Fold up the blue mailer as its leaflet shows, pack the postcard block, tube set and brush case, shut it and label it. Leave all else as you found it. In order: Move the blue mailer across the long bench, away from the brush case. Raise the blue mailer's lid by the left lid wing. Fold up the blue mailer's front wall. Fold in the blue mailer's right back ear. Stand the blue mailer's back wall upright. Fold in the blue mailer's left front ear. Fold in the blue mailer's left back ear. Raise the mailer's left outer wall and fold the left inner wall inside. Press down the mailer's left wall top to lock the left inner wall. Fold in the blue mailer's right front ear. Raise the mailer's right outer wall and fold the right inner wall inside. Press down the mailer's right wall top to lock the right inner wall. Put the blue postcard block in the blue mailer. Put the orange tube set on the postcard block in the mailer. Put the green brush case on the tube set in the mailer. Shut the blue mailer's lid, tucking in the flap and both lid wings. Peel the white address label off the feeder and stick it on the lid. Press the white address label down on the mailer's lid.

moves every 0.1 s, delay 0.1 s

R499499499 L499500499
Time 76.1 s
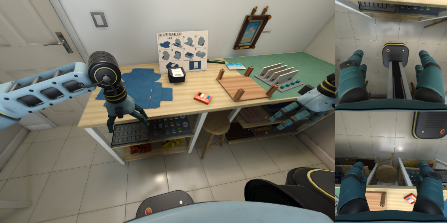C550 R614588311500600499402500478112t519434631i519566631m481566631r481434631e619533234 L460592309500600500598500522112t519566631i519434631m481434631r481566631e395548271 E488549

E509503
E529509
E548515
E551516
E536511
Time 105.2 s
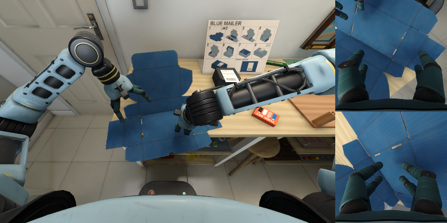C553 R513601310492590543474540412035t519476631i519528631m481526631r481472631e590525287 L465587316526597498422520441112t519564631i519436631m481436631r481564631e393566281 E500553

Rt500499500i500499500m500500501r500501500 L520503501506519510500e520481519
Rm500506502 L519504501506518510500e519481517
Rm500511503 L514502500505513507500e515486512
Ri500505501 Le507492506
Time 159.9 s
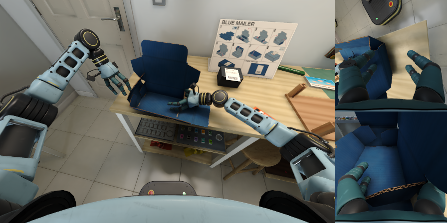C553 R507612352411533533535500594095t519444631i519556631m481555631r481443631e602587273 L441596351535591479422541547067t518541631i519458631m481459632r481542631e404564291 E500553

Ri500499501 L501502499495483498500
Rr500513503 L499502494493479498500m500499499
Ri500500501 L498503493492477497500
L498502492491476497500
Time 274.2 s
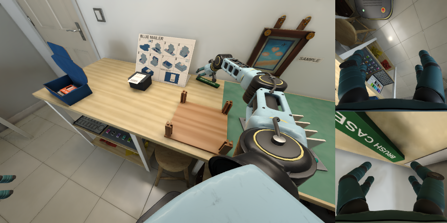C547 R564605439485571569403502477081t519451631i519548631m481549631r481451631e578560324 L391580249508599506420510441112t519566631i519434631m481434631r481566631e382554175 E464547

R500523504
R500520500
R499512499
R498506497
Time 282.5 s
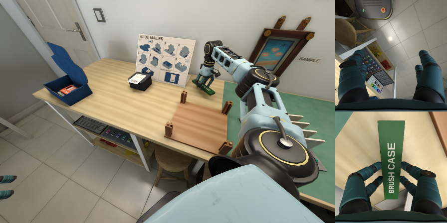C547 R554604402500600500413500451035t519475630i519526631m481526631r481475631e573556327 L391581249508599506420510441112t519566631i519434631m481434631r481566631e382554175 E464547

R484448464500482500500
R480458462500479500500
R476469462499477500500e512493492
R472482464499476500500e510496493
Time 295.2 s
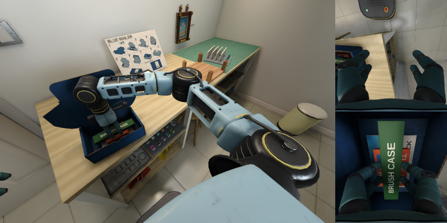C547 R437609318500600500559500419039t519472631i519528631m481527631r481472631e514556328 L392579252512599509420515441087t519552631i519448631m481447632r481552631e382554177 E464547

R501491500t500496500i500504500m500506500r500496500 L502491510503500497500t500493500i500511500m500510500r500489500
R502480500 L502491510503500497500t500483499i500526498m500525498r500474498
R504464499m500501500 L502491510503500497500t500497500i500505500m500504500r500495500
R509451497 L502490511503500496500t500507499i500490499m500491499r500510499
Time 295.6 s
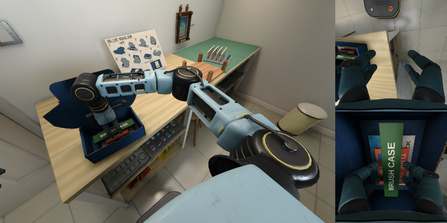C547 R437606318500600500559500419048t519468631i519532631m481533631r481468631e514555328 L392576256516598512421520442058t519539632i519465632m481464632r481535632e381554180 E464547

R520448494 L502490511503500496500
R532453492500501500500t500494500i500506500m500505500r500494500 L502490511503500496500
R541461491499503499500t500482500i500518500m500517500r500482500e529483509 L503491510503500497500
R544468493498506499500 L503491510503500497500
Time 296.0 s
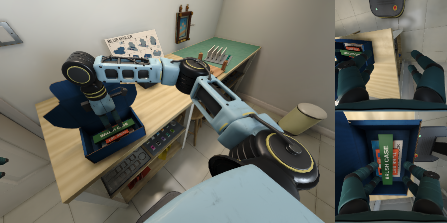C547 R444590316499600500558501419055t519464631i519535631m481535631r481465631e517549329 L392573260521597515422526443082t519549631i519451631m481451631r481549631e381554183 E464547

R539475499495511499500i500512500 L502491510503500497500
R532481506494516499500 L502491511503500496500
R526484512492520499500 L501491511503500496500
R523486515492522498500 L502491511503500496500
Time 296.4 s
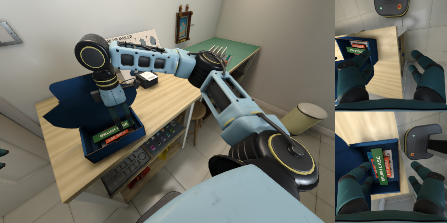C547 R455582316499600496548497412083t519450631i519550631m481549631r481451631e528545332 L392570263525595518423531444083t519550631i519450631m481450631r481550631e380554186 E464547

R522486515492522499500 L502491510503500497500
R522487515492522499500 L502491510503500497500
R521487515492522499500 L502491510503500497500
R521487516492523499500 L502491510503500496500
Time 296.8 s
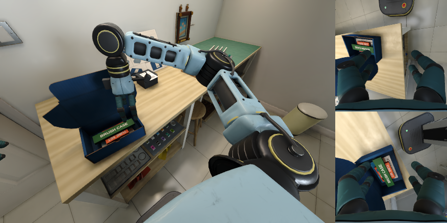C547 R462577321498599487524488404084t519450631i519550631m481550631r481450631e535545333 L393567267529593521424536445083t519550631i519450631m481450631r481550631e380554189 E464547

R521487516492523499500 L502491510502500496500
R521487515492523499500e521497500 L502491510503500496500
R521486515492522499500 L502490511503500496500
R521486515492522499500 L501490510503500497500
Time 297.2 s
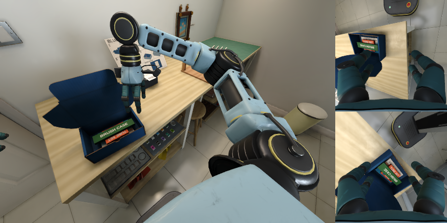C547 R469573326495598479498479402084t519450631i519550631m481550631r481450631e543545333 L393564270533591524426541446083t519550631i519450631m481450631r481550631e380554192 E464547

R521486515492522499500 L502491510503500497500
R521487515492522499500 L502491510503500497500
R520486516492522500500 L502491510503500496500
R518486516492522501500 L501491511503500496500
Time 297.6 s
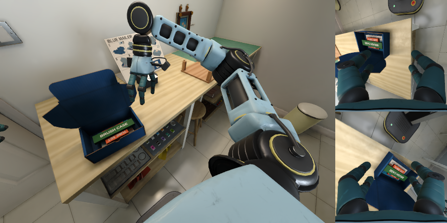C547 R475568331490595472474470408084t519450631i519550631m481550631r481450631e550545333 L393561274536589527428545448083t519550631i519450631m481450631r481550631e379553195 E464547

R515485517492522503500 L501491510503500496500
R512484517491522505500 L501491510503500496500
R510483518492522506500 L502491510503500497500
R509483518492521507500 L502491510503500497500
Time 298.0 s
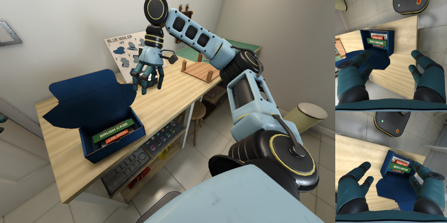C547 R479563337478592466453460421084t519450631i519550631m481550631r481450631e556545332 L393558278541587529430550449083t519550631i519450631m481450631r481550631e379553198 E464547

R508483519492521507500 L502491510503500497500
R508482519491521507500e514498496 L501491510503500496500
R508482519491521507500 L501491510503500496500
R508483517492520507500 L501492510503500496500
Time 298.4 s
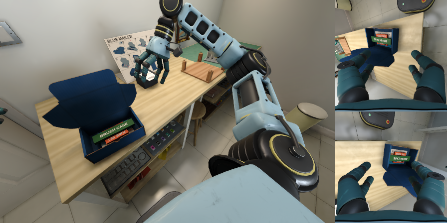C547 R481558344463586465440449439084t519450631i519550631m481550631r481450631e561546331 L394555281544584532432554451083t519550631i519450631m481450631r481550631e379552201 E464547

R506488512495515505500 L501494506
hold
L501498500
hold
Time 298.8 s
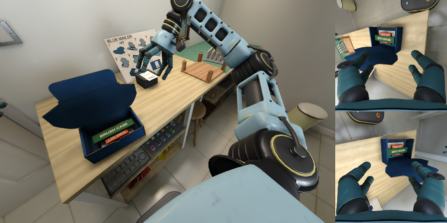C547 R483554348453582466434443452084t519450631i519550631m481550631r481450631e565545330 L394554284546582534434557452083t519550631i519450631m481450631r481550631e380552203 E464547

hold
hold
hold
R500500498
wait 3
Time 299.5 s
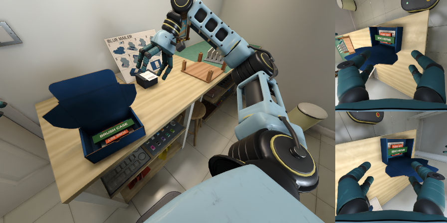C547 R483554348453582467434443452084t519450631i519550631m481550631r481450631e565546330 L394554284546582534434557452083t519550631i519450631m481450631r481550631e380552203 E464547

R479496504494505500500 L502496521498495495500
R458492510489510500500 L504493543496490490500e508490539
R440490514484514500500 L505490562495486485500e514487554
R434489517483516499500 L505490568494485484500e520484558
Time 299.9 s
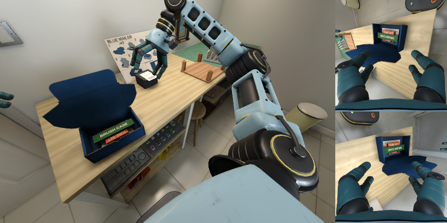C547 R475552350451579464431439461084t519450631i519550631m481550631r481450631e560545332 L394552292550580534440560447083t519550631i519450631m481450631r481550631e380551209 E464547

R433488516483516500500 L506488568495484484500e525481560
R436489513485516500500 L507489564495485485500
R449498504489511501500 L511499549497489489500
R464509496 L515510533
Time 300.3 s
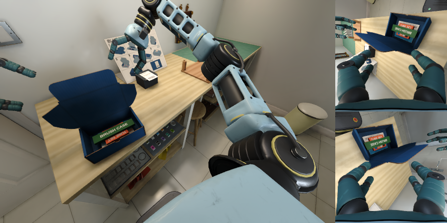C547 R454549354446572457425435485084t519450631i519550631m481550631r481450631e540541332 L396549313558572538462565434083t519550631i519450631m481450631r481550631e388545227 E464547

R475517489499502501500 L518518520501497499500
R481520486 L519520514
R482522485 L519521511502500501500
R483522486501499501500 L519522511
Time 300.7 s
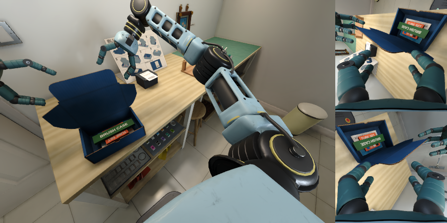C547 R445554352444571457425434489084t519450631i519550631m481550631r481450631e533543332 L401553321558571539466566433083t519550631i519450631m481450631r481550631e391547233 E464547

R483523486e495509501 L519523511501501500500
R484521487502498502500 L518522511502502501500
R488515489505494504500 L514515508505506503500
R492508492509490507500 L509508504509510506500
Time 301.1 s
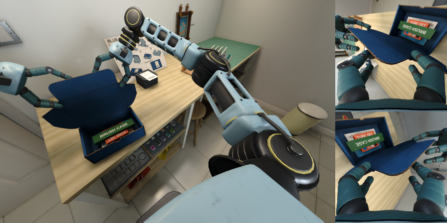C547 R439562348444571457426434487084t519450631i519550631m481550631r481450631e532546332 L408562325558571540464566434083t519550631i519450631m481450631r481550631e392552234 E464547

R499502492512487509500 L507502498513514509500
R503501490514485510500 L508501493514515510500
R505502489514485510500 L509502491514515510500
R505505489512486509500 L508505492513514509500e494506492
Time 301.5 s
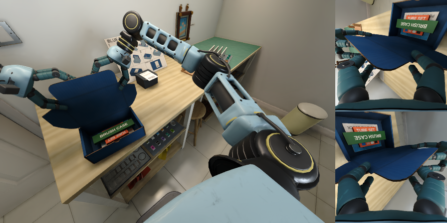C547 R438563345443571458436430468085t519450631i519551631m481550631r481450631e533548333 L410563325558571541449570450083t519549631i519450631m481450631r481550631e391554234 E464547

R503509491511487508500 L506509494511513507500t499501501
R502513493509488507500i500498500 L505513496509512506500
R502516494508490505500 L504516497508510505500
R501518495506492504500i500495501 L503517498506508504500t499501500i500503501
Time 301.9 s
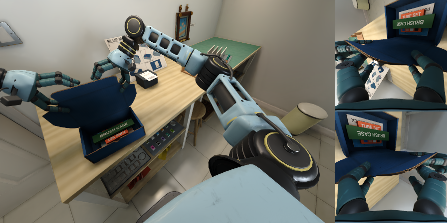C547 R439565343442570459449429452088t519450631i519554630m481550631r481450631e536550334 L412565324557571541437570466086t519550632i519447630m481450631r481550631e389556231 E464547

R501519497t499500500i500493501 L502518498i500504501
R500519498i500491501e504506500 L501518499i500505501
R500519499i500490502 L500518500m500501500r500498500
R500517500i500488502 L499518500500500500500t501496500i500510502m500507501r500492501
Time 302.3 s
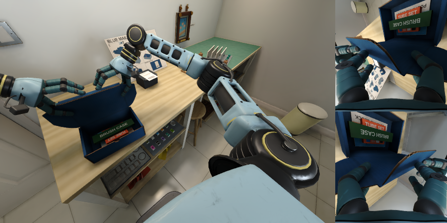C547 R439570342442570458453430447090t518450631i519556630m481550631r481450631e538553334 L413570323558570541434570472088t518550632i519446630m481450631r481550631e388560230 E464547

R500516501499502498500i500488502 L499516500499498500500t501495500i500512502m500510501r500490501
R500514502499503497500i500488502 L498514500497497500500t500495500i500513501r500491500
R503508503500504494500t501500500i500488502 L497508498494496502500t500497500i500512501m500507500r500494500
R506502503503504490500m500496501 L495501495492496506500i500510501m500503500r500498500
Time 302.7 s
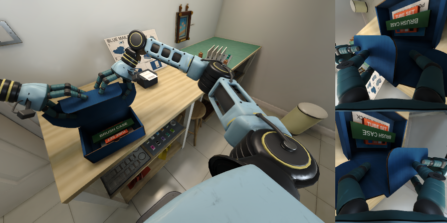C547 R439575342442570459452429448084t518450631i519551631m481555630r481450631e539554334 L413575323557571541435570471081t518545631i519448631m481458632r481541632e388562229 E464547

R508498502506503488500m500493502 L494496492491497509500t500501500i500508501m500499500r500502500e501483504
R510495501507503486500m500491502 L494493491490497511500t500505499i500502500m500490499r500511499e502480505
R509492501509503484500 L496491492489497513500
R508492501510504482500m500494501 L498491494487497515500t500504500
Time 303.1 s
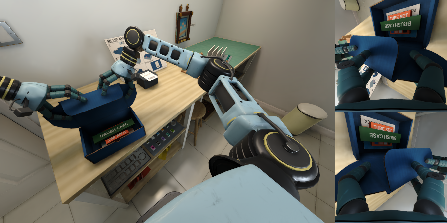C547 R442575343450579464442439446083t519450631i519549632m481551631r481450631e538552334 L411575321549579536430560462082t518547631i519449631m481455632r481545631e388559229 E464547

R506491501512504480500 L499490496485496516500r500503500
R505491501512504480500i500492500 L500490497485496518500i500503500
R503490501514501480500 L500489498486499519500
R502489501515499480500i500492500m500498500 L500489500486502520500i500504501
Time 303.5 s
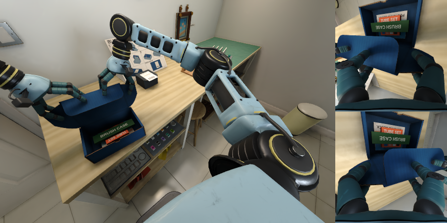C547 R444573343467591476429459443083t519450631i519550631m481548632r481450631e533544333 L410572319532592523423540451085t518550631i519448631m481450631r481550631e391551234 E464547

R500489501516497480500m500499500 L501489501486504521500
R498489501516495480500 L501489502487505521500
R497491502514492483500m500501499 L501491504490508518500i500504501
R495493502511490487500 L501493505492510514500
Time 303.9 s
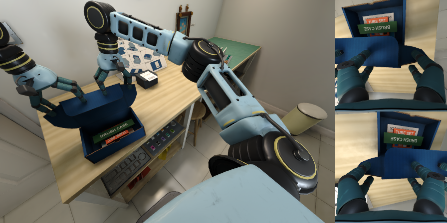C547 R444569344488599491426485435082t519450631i519549631m481547632r481450631e522537328 L409569319512599508414514450085t518550631i519449631m481450631r481550631e400543243 E464547

R494495501509488490500i500494500m500502499 L501495506493512511500
R494496501507487491500i500494501m500503500 L502496507494514509500i500504501
R494498501504486496500i500495501m500504500 L501498506498514505500
R495500502501486500500i500496501 L501501506501514501500
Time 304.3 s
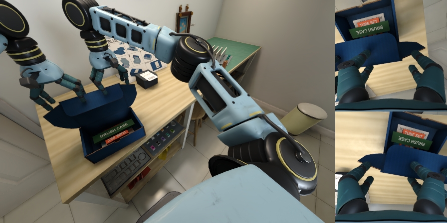C547 R442567345501600500435500424082t519450631i519548631m481547631r481450631e513534323 L409567321500600499407500462084t518550631i519450631m481450631r481550631e409538249 E464547

R494502502498486504500m500505500 L500503505504514497500i500503500
R495503501497487506500i500497501 L500504505505513495500
R497505500494491511500m500505499 L500505503508509490500
R500507500491496515500i500498501m500506499e522511514 L499506500511504486500e475512484
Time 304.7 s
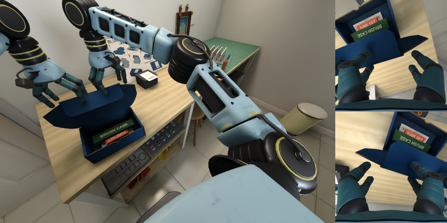C547 R440568345497600497447496415081t519450631i519547631m481547632r481450631e511534323 L409568323504600502403504477083t518550631i519451631m481451631r481550631e410538250 E464547

R501507499490501515500m500507499 L499507498511499485500i500502500m500498500
R502506499490504513500i500499500 L499506496509496486500i500501500
R503505498491505511500i500499500m500507499 L499505495507494488500
R503505498491506509500i500501500 L499505495506493489500i500499500
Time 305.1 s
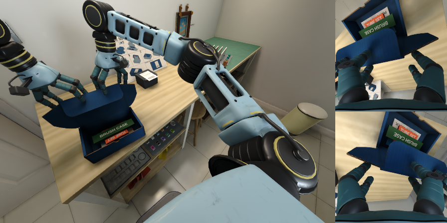C547 R440569345481597486449478417081t519450631i519547632m481549631r481450631e519537327 L409569323519597513405522478082t518550631i519452631m481450631r481550631e402541244 E464547

R505505497491509505500 L499505494502490490500
R505505497490512501500i500502500 L500505493498488490500
R505506497489511499500 L500505494495489490500
R504507497488509499500m500500499 L501506495495491489500
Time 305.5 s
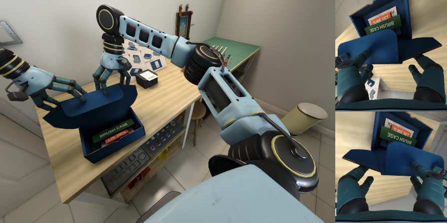C547 R441571345474594478442467425083t519450631i519549631m481554631r481450631e524541330 L409570322528594518411533469084t518550631i519450631m481450631r481550631e397545240 E464547

R504507498488508501500i500501499m500497500 L501507496496493488500
R503508498488507501500t500501501m500496501 L501508496497493487500
R502508497487506503500i500499500m500497501 L502508497498494486500
R501509496486505503500 L502509498499494485500t501498500
